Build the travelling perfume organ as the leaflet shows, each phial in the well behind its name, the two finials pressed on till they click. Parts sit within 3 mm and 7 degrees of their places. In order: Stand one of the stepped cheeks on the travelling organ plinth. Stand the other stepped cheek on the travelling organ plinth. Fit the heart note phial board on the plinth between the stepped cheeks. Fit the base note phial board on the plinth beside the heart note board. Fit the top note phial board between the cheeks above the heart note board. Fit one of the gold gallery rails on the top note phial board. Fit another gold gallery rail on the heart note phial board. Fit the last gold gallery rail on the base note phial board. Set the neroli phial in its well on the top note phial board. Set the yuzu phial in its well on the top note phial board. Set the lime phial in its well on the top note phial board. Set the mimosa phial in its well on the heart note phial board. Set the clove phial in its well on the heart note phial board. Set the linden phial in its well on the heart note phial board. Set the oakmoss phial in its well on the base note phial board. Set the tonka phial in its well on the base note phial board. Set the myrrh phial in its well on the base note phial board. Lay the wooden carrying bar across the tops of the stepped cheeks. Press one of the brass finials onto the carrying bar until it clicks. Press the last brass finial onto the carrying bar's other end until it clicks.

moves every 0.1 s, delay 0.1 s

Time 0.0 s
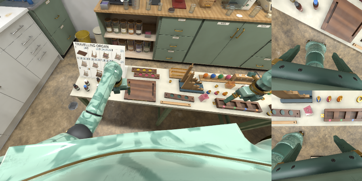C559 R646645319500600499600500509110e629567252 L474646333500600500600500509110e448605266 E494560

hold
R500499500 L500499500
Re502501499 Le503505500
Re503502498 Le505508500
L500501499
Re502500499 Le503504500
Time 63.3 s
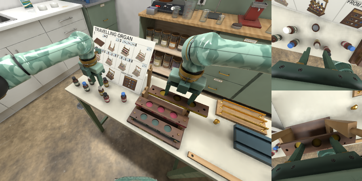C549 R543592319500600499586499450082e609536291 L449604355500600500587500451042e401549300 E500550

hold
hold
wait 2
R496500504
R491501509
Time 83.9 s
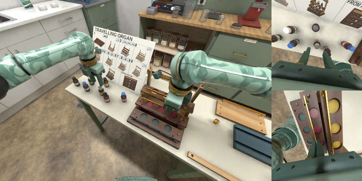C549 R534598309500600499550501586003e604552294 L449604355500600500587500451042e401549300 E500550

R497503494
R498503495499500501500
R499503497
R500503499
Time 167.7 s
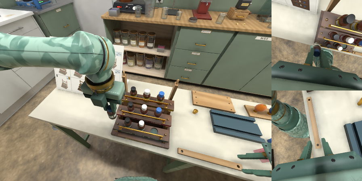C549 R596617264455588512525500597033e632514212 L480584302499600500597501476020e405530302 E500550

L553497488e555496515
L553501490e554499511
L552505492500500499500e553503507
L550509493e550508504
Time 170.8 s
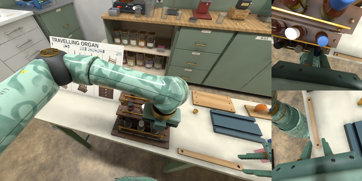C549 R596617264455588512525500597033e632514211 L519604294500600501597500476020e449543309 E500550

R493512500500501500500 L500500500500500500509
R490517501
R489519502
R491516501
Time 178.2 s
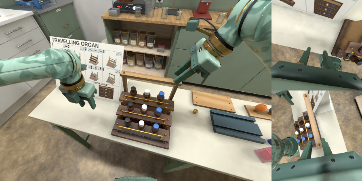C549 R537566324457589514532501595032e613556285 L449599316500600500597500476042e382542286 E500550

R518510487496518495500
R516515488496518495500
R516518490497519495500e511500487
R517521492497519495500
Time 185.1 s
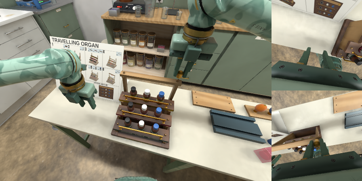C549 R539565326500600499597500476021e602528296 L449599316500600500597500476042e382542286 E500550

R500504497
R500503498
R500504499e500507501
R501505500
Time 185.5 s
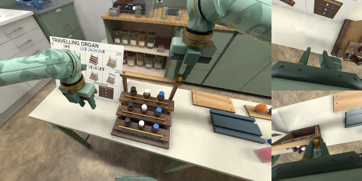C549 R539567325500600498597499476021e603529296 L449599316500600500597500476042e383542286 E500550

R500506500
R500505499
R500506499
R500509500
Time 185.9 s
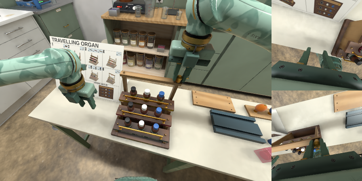C549 R539569325500600499597499476021e603532296 L449599316500600500597500476042e382542287 E500550

R500512500
R501515499
hold
R501513500
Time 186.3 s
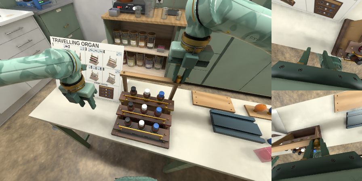C549 R539570325500600499597500476022e603533297 L449599316500600500597500476042e383542287 E500550

R501512500
hold
R501511500
R501507500
R501503500
R501500500
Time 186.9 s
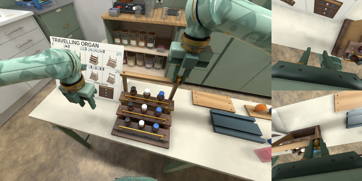C549 R539570325500600499597500476021e603533296 L449599316500600500597500476042e383542287 E500550

R501497500
hold
hold
hold
hold
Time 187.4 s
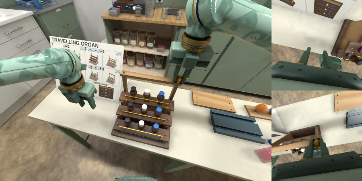C549 R539570325500600498597500476021e603532296 L449598316500600500597500476042e382542286 E500550

R500499500500500500511
hold
hold
hold
R500499499
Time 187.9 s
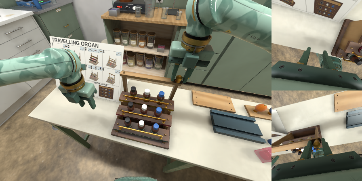C549 R539570325500600498597500476032e603532296 L449599316500600500597500476042e382542286 E500550

R500492499
R501484499
R505479498
R512478498e506488494
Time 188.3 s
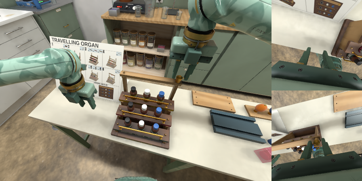C549 R540565325500600498597500476032e603529296 L449599316500600500597500476042e382542286 E500550

R526486496e517496487
R539496493500500500512e528501478
R548505491e533507472
R551510491e534513468
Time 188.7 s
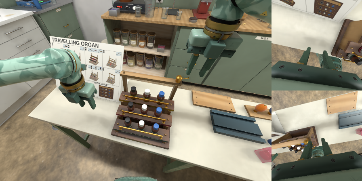C549 R553561323500600499597500476043e610527290 L449599316500600500597500476042e382542286 E500550

R551514491e532516466
R551515491e528514465
R551516491500500499500e526515463
R550517491
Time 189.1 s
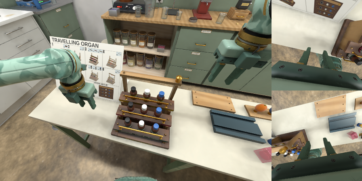C549 R572566319499600499597500476044e624533275 L449599316500600500597500476042e382542286 E500550

R549519491
R548519490
R548520489
R547522489
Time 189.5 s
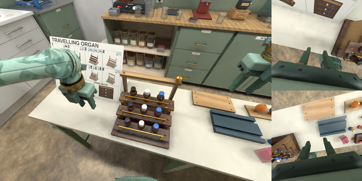C549 R596575314500600499597500476044e633538258 L449599316500600500597500476042e382542286 E500550

R546524489
R546525489501500500500
R545525489
R545526488
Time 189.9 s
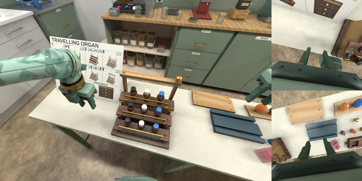C549 R616586309499600499597500476044e637538242 L449599316500600500597500476042e382542286 E500550

R545526488
R545525489
R546524489
R547522490
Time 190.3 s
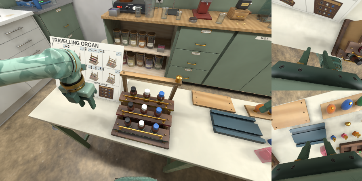C549 R636597304499600499597500476044e638535233 L449599316500600500597500476042e382542286 E500550

R548521490
R548519491
R548518492
R547518493
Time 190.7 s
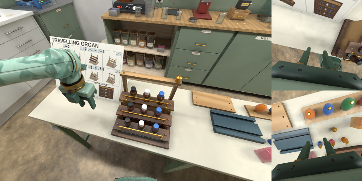C549 R657606300500600499597500476044e638535232 L449599316500600500597500476042e382542286 E500550

R542517494501500500500
R533516495
R521513497
R510509499
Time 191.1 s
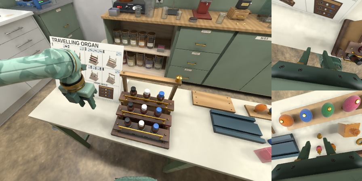C549 R674614296499600500597501476044e637539237 L449599316500600500597500476042e382542286 E500550

R503505500
hold
hold
R499500501
hold
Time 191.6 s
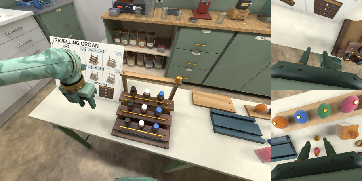C549 R676616296500600500597500476044e637540239 L449599316500600500597500476042e382542287 E500550

hold
hold
R500506499499500500500
R499513498
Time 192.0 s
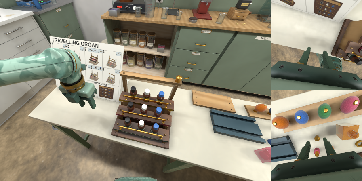C549 R676616297500600500597500476044e637540239 L449599316500600500597500476042e382542287 E500550

R499519498498500500500
R500521498
R500518498
R500512499
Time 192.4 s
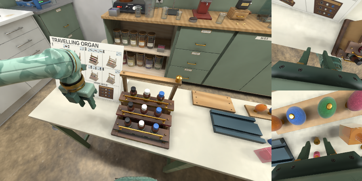C549 R675624296499600497597500476044e637543242 L449599316500600500597500476042e382542286 E500550

R500505499
hold
hold
R500500500500500499460
R500500500500500499460
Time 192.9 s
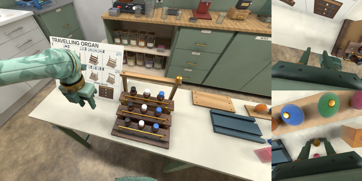C549 R675627296500600498597500476044e636544243 L449599316500600500597500476042e382542286 E500550

R500499500500500500468
hold
R499498500
R497493500
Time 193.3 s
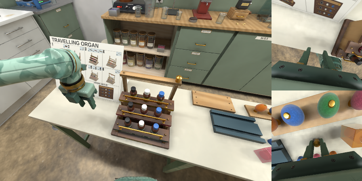C549 R676627296500600497597499476021e636544243 L449599316500600500597500476042e382542286 E500550

R494487501
R480483504
R465482507
R455482508
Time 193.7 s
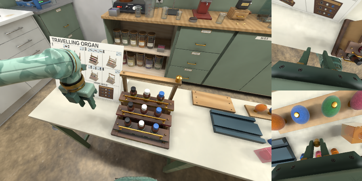C549 R671622297500600498597499476021e637542240 L449599316500600500597500476042e382542287 E500550

R450482510
R448482511
R448483512
R447484512
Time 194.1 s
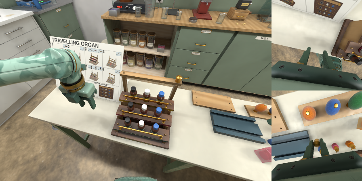C549 R651615302501600498597499476021e637538235 L449599316500600500597500476042e382542287 E500550

R447483512
R447483512
R448483513
R448483514e498507521
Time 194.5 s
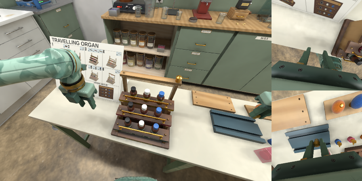C549 R629607307501600498597499476021e637539238 L449599316500600500597500476042e382542287 E500550

R449483514e496505525
R450482514e494507528
R449483514e491506534
R449483514e488506537
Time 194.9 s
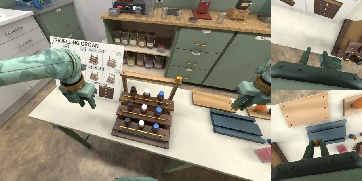C549 R607600314500600498597499476021e635542249 L449599316500600500597500476042e382542287 E500550

R450482515
R450482515
R450482515
R450482515
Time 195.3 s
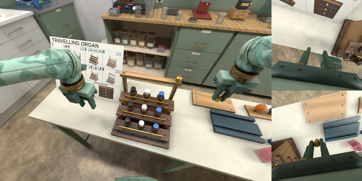C549 R585593321500600497597499476021e629543266 L449599316500600500597500476042e382542287 E500550

R450482515
R450482515
R450482514
R450482512
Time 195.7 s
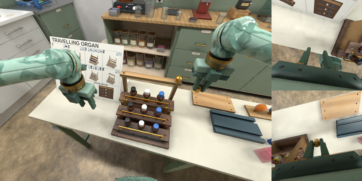C549 R563585328500600497597499476021e618540283 L449599316500600500597500476042e382542287 E500550

R449482512
R449482511501500500500
R449482510e459488525
R449482509501500501500
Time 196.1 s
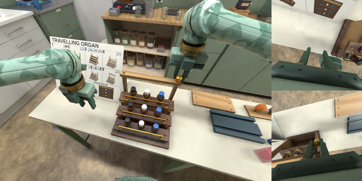C549 R541578333501600497597499476021e601533297 L449599316500600500597500476042e383542287 E500550

R448482508
R448482506
R448482504e452488512
R448484504
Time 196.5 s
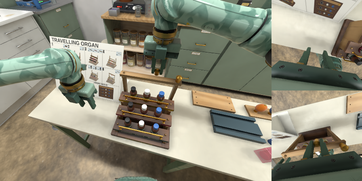C549 R519570337500600498597499476021e582527305 L449599316500600500597500476042e382542286 E500550

R449486503
R454488503
R461491502
R474497502
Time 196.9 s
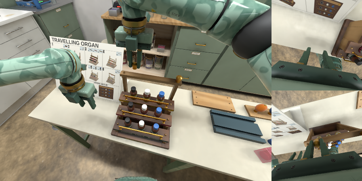C549 R497564339500600498597499476021e560522308 L449599316500600500597500476042e383542286 E500550

R486501501
R495502501
R498501500
hold
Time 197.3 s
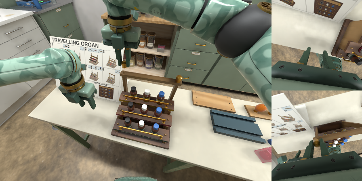C549 R489564340500600498597500476021e552521307 L449599316500600500597500476042e382542286 E500550

hold
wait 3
R500501497
R499502494
R499503493
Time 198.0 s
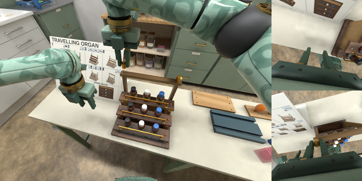C549 R489564339500600498597500476021e552522307 L449599316500600500597500476042e383542286 E500550

R499503494
R500503497
R500503499
R500504499
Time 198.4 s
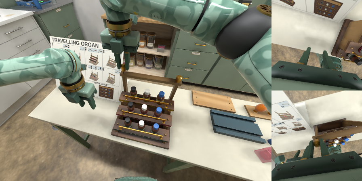C549 R488566337500600499597500476021e553522308 L449599316500600500597500476042e383542286 E500550

R500505499
R500505499
R500506500
R500507500
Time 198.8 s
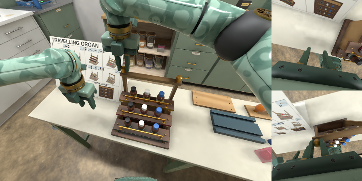C549 R488568337500600498597500476021e553524308 L449599316500600500597500476042e382542286 E500550

R500507500e501510501
R500511499e503512501
R500514500
R500514500499500500500
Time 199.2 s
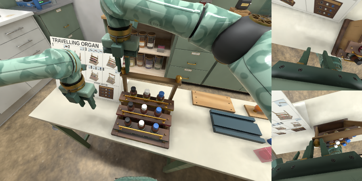C549 R488569338499600499597500476021e553526309 L449599316500600500597500476042e382542287 E500550

hold
hold
hold
R501507500
R501503500
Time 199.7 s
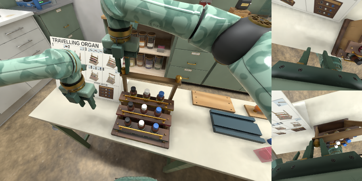C549 R488570338499600499597501476021e553526309 L449599316500600500597500476042e382542287 E500550

R500500500
R500497500
R501496500
hold
